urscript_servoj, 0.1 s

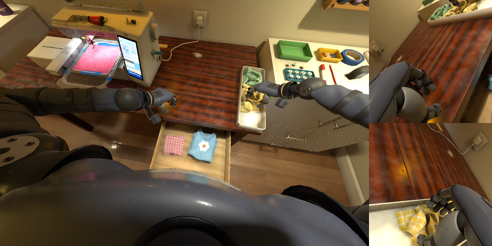R joints 77 65 -99 101 89 -32 -13, 532 -260 276, 3 3 -100, 70 72 4, 52, tips 15 14 125, 21 80 125, 4 80 125, -13 81 122, -28 83 109. L joints 54 65 -84 137 25 -51 54, 403 139 299, 12 -9 -99, -82 56 -15, 24, tips 15 -27 125, 21 -67 126, 4 -66 126, -12 -66 122, -28 -69 109. Torso joints 658. Base. Camera 110 11 802, 41 8 -91, 19 -98 0
servoj([1.3394, 1.1300, -1.7307, 1.7604, 1.5495, -0.5545, -0.2338]) # right
rq_move(118) # right
set_thumb([0.015, 0.014, 0.125]) # right
set_index([0.021, 0.080, 0.125]) # right
set_middle([0.004, 0.080, 0.125]) # right
set_ring([-0.013, 0.081, 0.122]) # right
set_little([-0.028, 0.083, 0.109]) # right
servoj([0.9411, 1.1348, -1.4652, 2.3988, 0.4279, -0.8830, 0.9461]) # left
rq_move(191) # left
set_thumb([0.015, -0.027, 0.125]) # left
set_index([0.021, -0.067, 0.126]) # left
set_middle([0.004, -0.066, 0.126]) # left
set_ring([-0.012, -0.066, 0.122]) # left
set_little([-0.028, -0.069, 0.109]) # left
set_torso([0.658])
set_base([0.000, 0.000, 0.0000])

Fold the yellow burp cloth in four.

servoj([1.3285, 1.1214, -1.7201, 1.7357, 1.6238, -0.5719, -0.3381]) # right
set_thumb([0.015, 0.013, 0.125]) # right
set_middle([0.004, 0.080, 0.126]) # right
set_ring([-0.013, 0.082, 0.122]) # right
rq_move(190) # left
set_middle([0.004, -0.067, 0.125]) # left
set_ring([-0.012, -0.067, 0.122]) # left
set_little([-0.028, -0.069, 0.110]) # left
set_base([0.000, 0.000, -0.0003])
